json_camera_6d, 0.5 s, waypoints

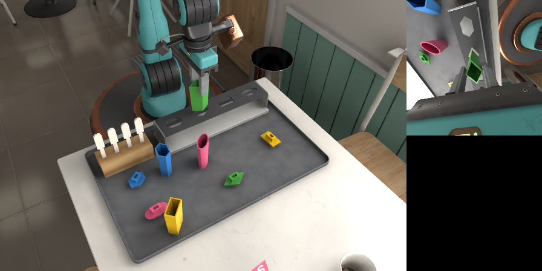R -11 -129 944, 2 68 74, -50 -63 60, 35. Camera 770, -2 -68 -73
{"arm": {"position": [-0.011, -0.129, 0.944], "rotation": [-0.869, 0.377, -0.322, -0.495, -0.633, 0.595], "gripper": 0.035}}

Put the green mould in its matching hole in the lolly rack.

{"arm": {"position": [-0.010, -0.099, 0.976], "rotation": [-0.864, 0.375, -0.335, -0.503, -0.634, 0.588], "gripper": 0.030}}
